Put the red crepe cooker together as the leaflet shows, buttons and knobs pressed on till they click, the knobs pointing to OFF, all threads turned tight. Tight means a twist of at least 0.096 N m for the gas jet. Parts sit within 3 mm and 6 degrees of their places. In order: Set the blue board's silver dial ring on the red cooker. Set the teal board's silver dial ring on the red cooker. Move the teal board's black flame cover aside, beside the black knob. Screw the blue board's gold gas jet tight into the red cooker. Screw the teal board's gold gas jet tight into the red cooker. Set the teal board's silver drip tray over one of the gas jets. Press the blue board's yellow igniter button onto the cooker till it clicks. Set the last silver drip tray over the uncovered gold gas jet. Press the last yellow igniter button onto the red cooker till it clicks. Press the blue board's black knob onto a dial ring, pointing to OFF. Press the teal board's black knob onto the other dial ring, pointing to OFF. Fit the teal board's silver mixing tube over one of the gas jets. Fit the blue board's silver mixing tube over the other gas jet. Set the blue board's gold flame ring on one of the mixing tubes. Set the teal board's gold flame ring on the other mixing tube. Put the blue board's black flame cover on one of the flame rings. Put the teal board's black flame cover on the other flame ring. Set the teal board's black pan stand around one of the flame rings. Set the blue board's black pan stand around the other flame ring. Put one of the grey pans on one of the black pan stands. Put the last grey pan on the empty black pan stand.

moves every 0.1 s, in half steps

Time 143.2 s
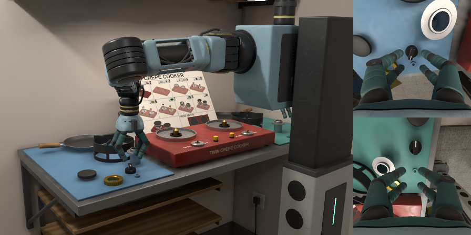C513 R628591648499600500559500419024t519480631i519520631m481520631r481480631e684505606 L465598536500600500589500545033t519525631i519475631m481475631r481525631e473517464

R566556523
R537542511
R516524502
hold
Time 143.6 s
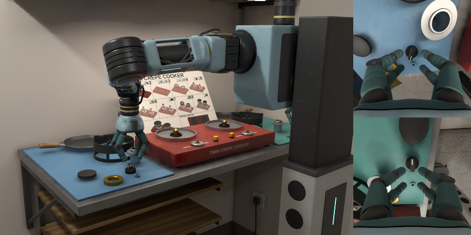C513 R635598650500600500558500419024t519480631i519520631m481520631r481480631e684504606 L465598536500600500589500546033t519525631i519475631m481475631r481525631e473517464

hold
hold
hold
hold
hold
R499498498
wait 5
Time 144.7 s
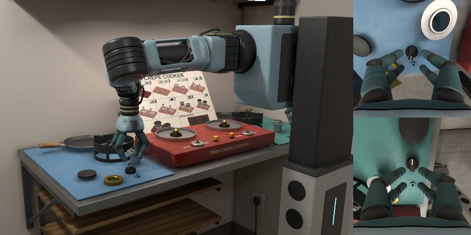C513 R634598650500600500558500418024t519480631i519520631m481520631r481480631e684504606 L465598536500600500589500546033t519525631i519475631m481475631r481525631e473517464

L498518496500498500500
L498536496500496500500
L499550498
L499552498
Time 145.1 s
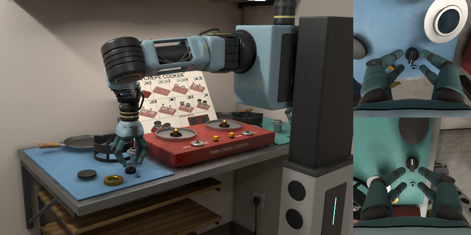C513 R634598650500600500558500418024t519480631i519520631m481520631r481480631e684504606 L465603536500600500588500547033t519525631i519475631m481475631r481525631e472517466

L501544497
L501534497t500494500i500506500m500507500r500495500
L501522497t500497500i500502500m500503499r500499500
Lt500495499i500507499m500508498r500493499
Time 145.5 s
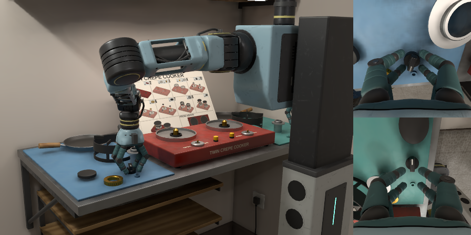C513 R634598650500600500558500418024t519480631i519520631m481520631r481480631e684504606 L465609536500600500588500547027t519521631i519478631m481479631r481522631e470518468

Lt500495500i500505500m500506500r500496500
Lm500504500
Lt500496501i500504501m500503501r500497501
Lt500501500i500504500m500501500r500496500
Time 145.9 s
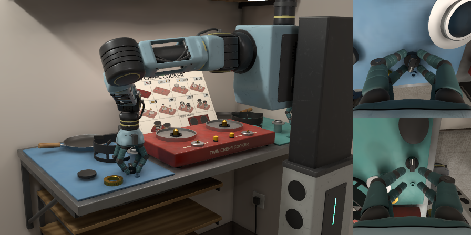C513 R634598650500600500558500418024t519480631i519520631m481520631r481480631e684504606 L465609536500600500588500547018t519517631i519483631m481483631r481518631e470518468

L499502498t500501500i500504500m500499500r500496500
R498498496 Lt500497499i500503499m500503499r500498499
Lt500492498i500509497m500510497r500492497
Lt500488496i500515494m500516494r500486495
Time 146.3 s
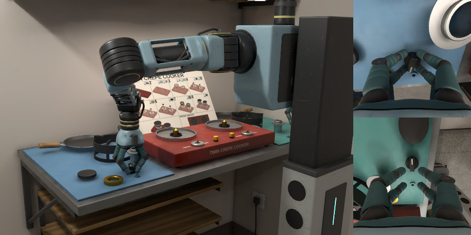C513 R634598650500600500558500419024t519480631i519520631m481520631r481480631e684504606 L465609536500600500588500547014t519515631i519485631m481485631r481516630e470518468

L501492497500496500500t500489496i500517493m500516494r500485494
L501476497500490500500t500494498i500510496m500509497r500490497
L496458500500478500500m500508497r500492497
L486448502500464500500
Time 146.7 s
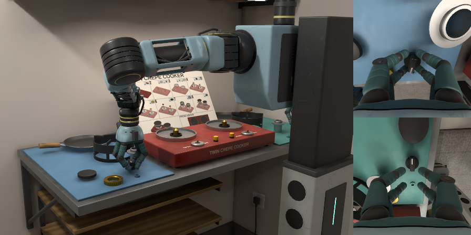C513 R634597650500600500558500418024t519480631i519520631m481520631r481480631e684504606 L464605536500600500584500554012t519514630i519486630m481487630r481514630e471518467

L471460503500452500500
L453486507500444500500
L447514507500444500500
L453534507500454500500t499493498i500511496m500510496r500490496
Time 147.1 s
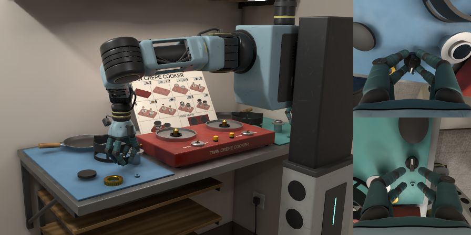C513 R634597650500600500558500418024t519480631i519520631m481520631r481480631e684504606 L457603538500600500565500576012t519514630i519486630m481487630r481514630e471517468

L469538504500468500500t499492497i500513495m500511495r500488495
L483532501501482502500t499491496i500514494m500513494r500486494
L493522499
L499516498t499493497i500511495m500510496r500489495
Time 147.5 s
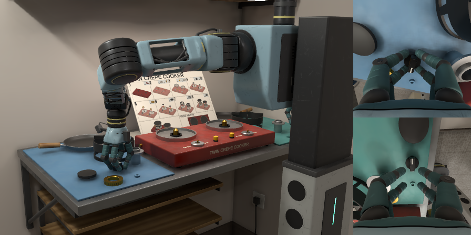C513 R634597650500600500558500419024t519480631i519520631m481520631r481480631e684504606 L454608538500600500556500583011t519514630i519487630m481487630r481514630e469518471

L501512497t500497499i500506498m500505498r500495498
L501506497500500500500t500500501i500500501m500501500r500501500
L499500498t500502500i500498500m500498500r500502500
Lt500504500i500496500m500496500r500504500
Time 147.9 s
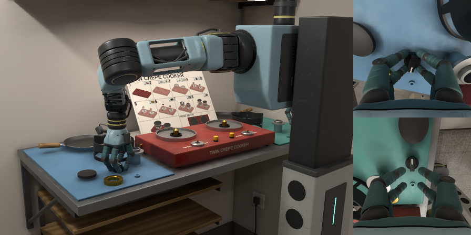C513 R634598650500600500558500418024t519480631i519520631m481520631r481480631e684504606 L455609538500600500556500583015t519516631i519484631m481485630r481516630e469519471

L499500498t500508499i500492499m500492500r500508500
Lt499509500i500490499m500490500r500509500
Lt499508501i500493500m500492501r500509501
Lt499506501m500496501r500507501
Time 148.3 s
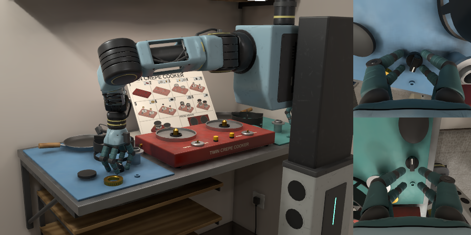C513 R634597650500600500558500418024t519480631i519520631m481520631r481480631e684504606 L454609538500600500556500583033t519525631i519476630m481476631r481525631e469519472

L501496497t500501501i500500501r500501501
L501484497t500499500m500501500r500498500
L501468497500504500500t500494499i500507499m500508498r500491498
L501452497500514500500t500490497i500514496m500515496r500485496
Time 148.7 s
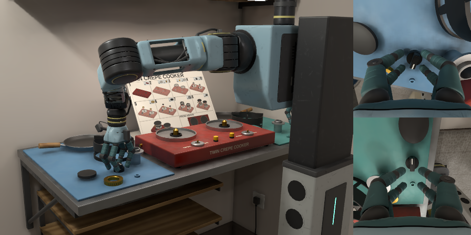C513 R634597650500600500558500418024t519480631i519520631m481520631r481480631e684504606 L454606538500600500557500582028t519523631i519479631m481479630r481522630e469518471

L502442495500524500500t500499500i500502500m500501500r500498500
L506440489500532500500t500496500i500506499m500505499r500495499
L513446484500534500500t500503502i500496502m500496502r500504502
L515472479500530500500t500497499i500504499m500504499r500496499
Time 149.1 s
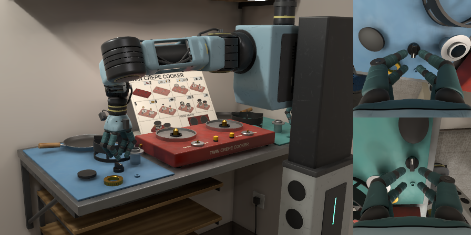C513 R634597650500600500558500418024t519480631i519520631m481520631r481480631e684504606 L456597537499600500570500571021t519520631i519483630m481483630r481518630e472517466

L516496480500524500500t500500501i500496501m500496501r500503501
L511510485r500502501
L507508491499508498500
Lm500498501
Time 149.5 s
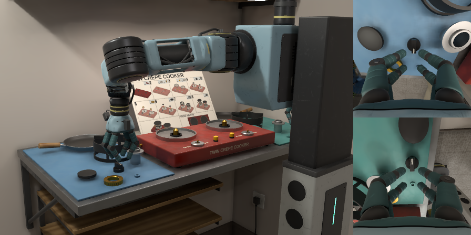C513 R634597650500600500558500418024t519480631i519520631m481520631r481480631e684504606 L458597535500600500576500565023t519520631i519481631m481481630r481519631e473517464

hold
hold
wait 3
R502514499 L501516502
R502528499 L502530504
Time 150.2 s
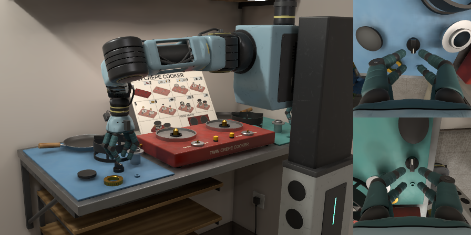C513 R634599650500600500558500418024t519480631i519520631m481520631r481480631e684504606 L458598535500600500576500565023t519520632i519480631m481480631r481520631e473517464

R501538497501498502500 L502540504
R499538498 L501538502
R501532497 L503534501
R501524497500500500500t500505500i500495500m500495500r500505500 L501526497t500494499i500504500m500505500r500495500
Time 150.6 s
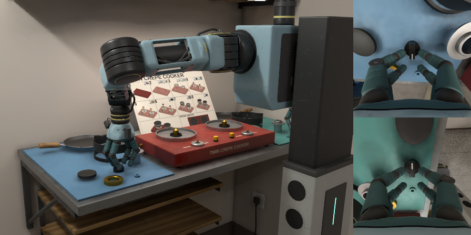C513 R634605650500600500559500419023t519480631i519520631m481520631r481480631e683506608 L458605535500600500576500565023t519520632i519480631m481480631r481520631e471518467

R499514498 L501518497501498502500
R499508498t500505500m500495500 L501510497t500494500i500504500m500505500r500495500
Rt500505500i500495500m500495500r500505500 Lt500495500i500504500m500505500r500495500
R501502497t500503500i500495500m500495500r500505500 Li500504500m500505500r500495500
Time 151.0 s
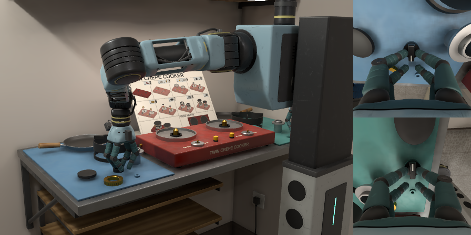C513 R634606650500600500558500419013t519486631i519514631m481514631r481486631e682507609 L458606536499600500576501566011t519512631i519485631m481486631r481514631e471518467

Rt500500499r500505500 Lt500497500i500504500m500505500
Rt500506497i500492497m500492497r500507497 Lt500496499i500506498m500507498r500494498
Lt500487494i500520491m500519490r500481490
Rt500508498i500492497m500493497r500506497 Lt500479488i500531481m500528481r500471481
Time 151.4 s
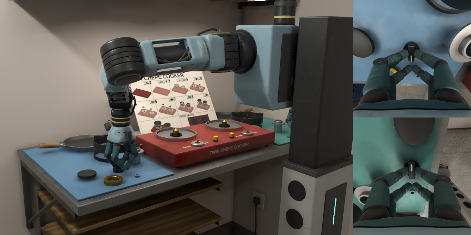C513 R635606650500600500558500419008t519487630i519512630m481507629r481492629e682507609 L458606535499600500575501566007t518510630i519487630m481495629r481506629e471518467

Ri500491496m500494497r500505497 Lt500482490i500528484m500522485r500477485
Rt500508498i500490496m500494497r500506498 Li500527485m500521487r500479487
R498490496t500508497i500488495m500493497r500507497 L501492497t500482491i500528485r500478487
R498468496t500509496i500486494m500492496r500508496 L502472499500496500500i500529484m500522486r500477486
R492438497t500510497i500485494m500491496r500509496 L510450504500488500500
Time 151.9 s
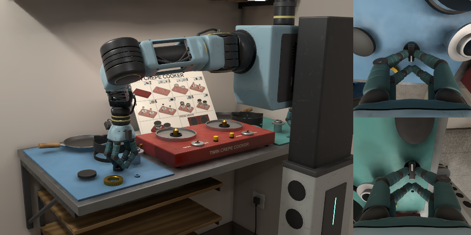C513 R634604650500600500558500419007t519489630i519512630m481506629r481494628e683507609 L458604536499600500575501566006t519509630i519487630m481495628r481505628e471518467

R481408495t500510496i500484493m500490495r500510495 L522432510500474500500
R461400490t500511496i500482492m500489495r500511495 L543428521500460500500i500528484m500521487r500478487
R438406480t500512495i500481491m500488494r500512494 L564432534500448500500
R415424468t500512494i500480490m500486493r500513493 L583442544499438498500
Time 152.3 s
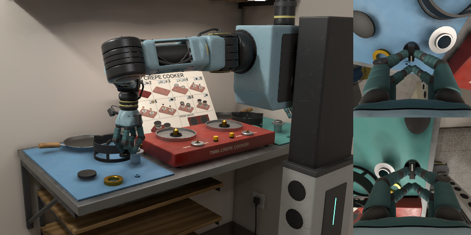C513 R627588648500600500558500419007t519489631i519512630m481505629r481494628e684503605 L466593540499600500558501582006t519509630i519487630m481495628r481505628e472517466

R397444456t500513494i500479489m500485492r500515492 L597454551501434497500t500483491i500527485r500479487
R389460446t500514493i500478488m500484491 L602462553501430497500t500483492m500520488
R385472437i500477488r500517491 L605468554500430500500
R387478430t500515493i500475487m500483490r500518490e472532546 L607474555500430500500e465492588
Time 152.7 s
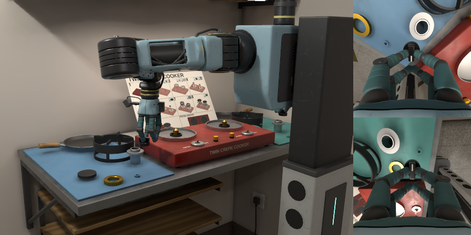C513 R609582640500600500558500419006t519489630i519512630m481505628r481494628e680508612 L482586549499600499522501597006t519509630i519487630m481495628r481505628e467517474

R387484426t500516492i500474486m500481489r500519489e444566573 L607476555500430500500t500484492i500526486r500480488e468488600
R389490420i500474485m500481488e429578579 L607478555502430499500e470488610
R389494420e412580580 L609480554501428497500i500525487m500519489r500481489e476494620
R394494416 L609484554501430497500e487496626
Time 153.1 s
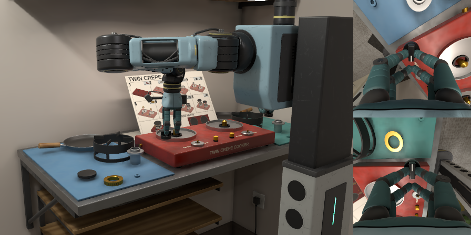C513 R591580627500600500558500419006t519490630i519512630m481505628r481494628e670520625 L500583559499600499483501599006t519509630i519487630m481495628r481505628e462515491

R397498413500500500500 L607486555501430497500
R402502409 L602488553501434497500t500485493m500518489
R407506406 L597492551502442499500r500482489
R419508410 L587498544502456499500
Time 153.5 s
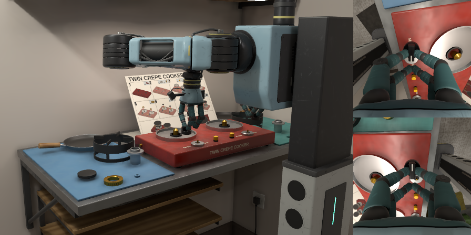C513 R575581612500600500558500419006t519490630i519512630m481505628r481494628e650531635 L516581568499600499450500586006t519509630i519487630m481495628r481505628e462515512

R435510421 L573506535501472497500
R454508441 L553508523501486497500
R475504465 L531506513
hold
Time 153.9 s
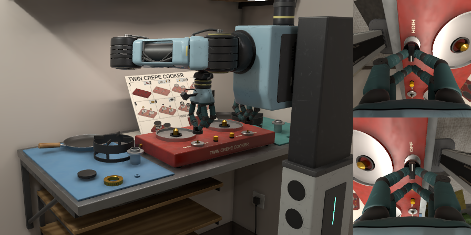C513 R568582604500600500558500419006t519490630i519512630m481505628r481494628e636537637 L524582572500600499442500582006t519509630i519487630m481495628r481505628e465517525

R497500493 L504500500
hold
hold
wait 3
R501514497 L497514499500498500500
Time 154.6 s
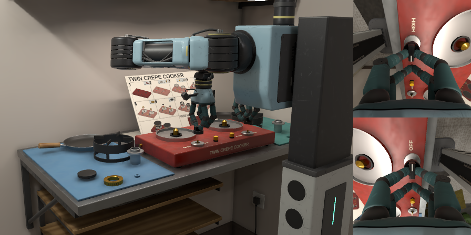C513 R568582603500600500558500419006t519490630i519512630m481505628r481494628e635538637 L525582572500600500442500582006t519509630i519487630m481495628r481505628e465517525

R499530498 L497530499
R499540498 L497540499
R499542498 L499542498
R501534497 L499534498
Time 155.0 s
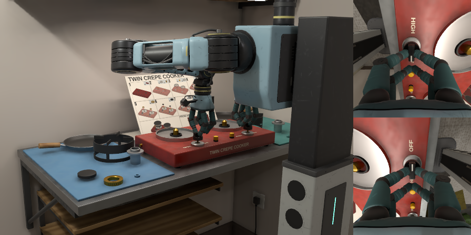C513 R568588603500600500558500419006t519490630i519512630m481505628r481494628e636540637 L524588572500600499441501581006t519509630i519487630m481495628r481505628e466520525

R501526497 L501526497
R501516497 L499516498
hold
hold
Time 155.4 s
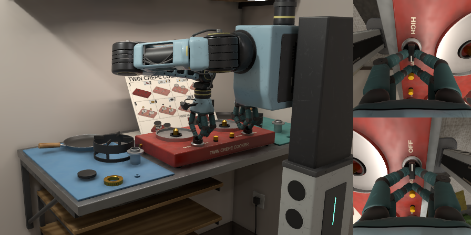C513 R568591603500600500558500419006t519489630i519511630m481505628r481494628e636541636 L524591572500600499441500581006t518509630i519487630m481495628r481505628e466521525

Rt500517491i500474485m500480487r500520487
hold
Rt500518491i500472484m500479486r500522487
Rt500519490i500471482m500477485r500523485 L501508497
Rt500520490i500470482m500476484r500524485 L501514497
R499506498 L501520497502502499500
R499508498 L499524498e503504503
R499512498 L499526498
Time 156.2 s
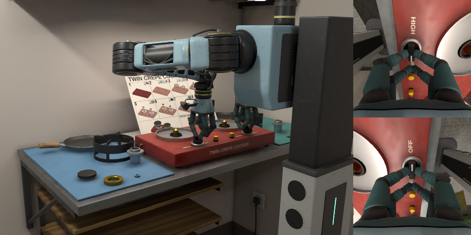C513 R568591603500600500558500419006t519489630i519511630m481505628r481495628e636541636 L524591572499600500442500581006t519509630i519488630m481495628r481505628e466521526

R499514498 L499526498t500483492i500526486m500520488r500480488
R499518498 L499526498t500482491i500528485m500522486r500478486
R499522498 Lt500481490i500530484m500523485r500477485
R500524500 L499522498501500497500t500480490i500531483m500524484r500475484
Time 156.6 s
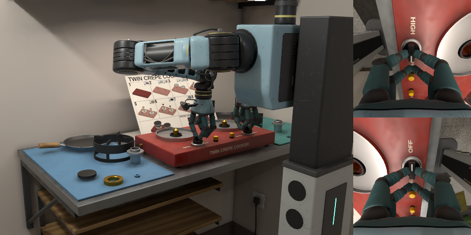C513 R568591603500600501558501419006t519489630i519511630m481505628r481495628e636541636 L524591572499600500442500581006t519509629i519487629m481495628r481505628e466520527

L499516498t500479489i500532481m500526482r500474482
R500526500t500521489i500470481r500524484 L499510498t500478488i500533480m500527481r500473481
Rt500522488i500468480m500474482r500526482 L499502498
R500522500t500522488i500467479m500473481r500527481 L499500498
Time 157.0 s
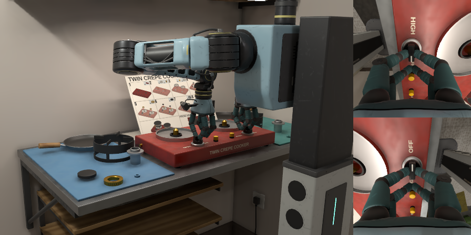C513 R568591603501600501558501419006t519490629i519512629m481505628r481495628e636541636 L524591572499600500442500582005t519509629i519488629m481495628r481505628e466520526

R501514497t500523488i500466479m500472480
R501508497i500466478r500528480
R501502497 Lt500479489i500532481m500526482r500474482
R501498497
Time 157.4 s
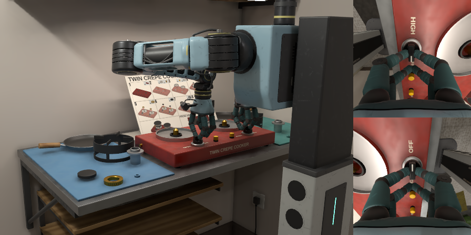C513 R568591603501600500558500419005t519490629i519512629m481504628r481495628e636541636 L524591572500600500442500581005t519509629i519487629m481495628r481505628e466520526

hold
hold
Lt500480489m500525483r500475483
Lt500481490i500531482m500524484r500476484
hold
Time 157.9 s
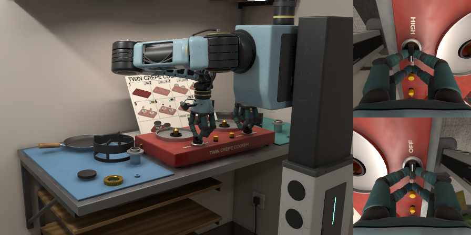C513 R568591603500600500558500419005t519490630i519511630m481505628r481495628e636541636 L524591572500600500442500581005t519509629i519487630m481495628r481505628e466520526

Rt500522488i500466479m500473481r500527481
Li500530483r500477485
hold
Rt500522488i500467479m500474481r500526482
Lm500523485
Rt500521489i500468480m500475483r500525483
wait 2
Rt500516492i500476487m500482489r500518489 L499500498t500487494i500522490m500516491r500484491
Rt500511495i500482492m500489494r500511494 L499498498t500491497i500517494m500511495r500490495
R501498497t500508497i500487495m500493497r500507497 Lt500493498i500512496m500506497r500494497
R501496497t500506499i500490497m500496499r500504499 L499496498t500495499i500510497m500503499r500497499
R501494497t500504499i500493498m500498500r500501500 L499494498t500496498i500507497m500501499r500499499
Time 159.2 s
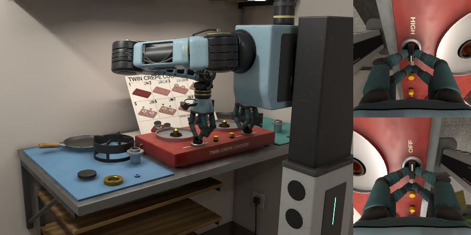C513 R568591603500600500558500419007t519489631i519512631m481506629r481493629e637540636 L524591572500600500442500581007t519510631i519486631m481494629r481506629e466520526

R501492497t500504499i500495498m500500499r500500501 L501492497t500497499i500506498m500500499r500500501
Rt500503499i500496498m500501500r500499500 Lt500498499i500505498m500499500r500501500
Ri500496499m500502500r500498500 Li500504499m500499501r500501501
Rt500502499i500497499r500498500 Lt500499499m500498501r500502500
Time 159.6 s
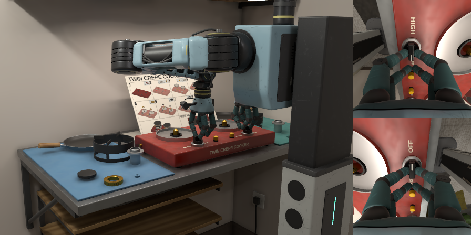C513 R568590603500600500558500419009t519488631i519513631m481508629r481492629e637540636 L524590572500600500442500581009t519511631i519486631m481492629r481508630e466520525

Rm500502501 Li500503499
Ri500498499r500498501 Lt500499500
Rt500502499m500502501 Lr500501501
Lm500499501r500501501
Li500502499
Rr500499500 Lr500501500
hold
Ri500498499
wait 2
Rt500501500i500499500 L499498498t500499500i500501500
R501492497t500499500i500500501 L499494498t500499500i500500501
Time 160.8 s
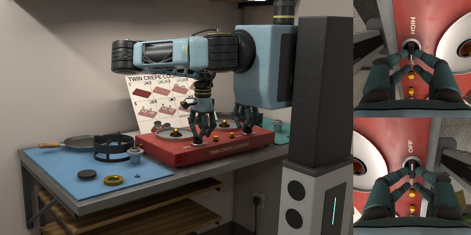C513 R568590603500600500558500419010t519487631i519513631m481510630r481489630e637540636 L524590572500600500442500581010t519511631i519485631m481490631r481510630e466520525

R502474499t500498500i500502500m500502500r500498500 L498482496t500502500i500498500m500498500r500502500
R505454502t500496500i500504500m500505500r500495500 L494470496500502500500t500501500i500500499m500499500r500501500
R518446518500498500500t500489500i500511500m500513501r500488501 L479468491500510500500t500503500i500498499m500497500r500503500
R532448536t500478500i500522500m500524501r500477501 L460476486500518500500t500513500i500488500m500486501r500513501
